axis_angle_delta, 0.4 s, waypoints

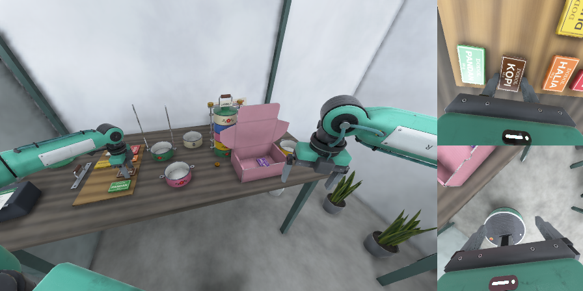R 474 -163 197, 0 0 -100, 0 -100 0, 110. L 514 552 23, -1 0 -100, 92 40 -1, 49. Base. Camera 139 22 537, 78 19 -60, 23 -97 0

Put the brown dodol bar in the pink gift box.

right position: 0.0 0.0 0.0; rotation: 0.95 -0.29 0.11 0.1
left position: 0.4 -2.5 5.2; rotation: -0.14 0.03 -0.99 0.5; gripper: 4.5
base: 0.0 0.0 0.0
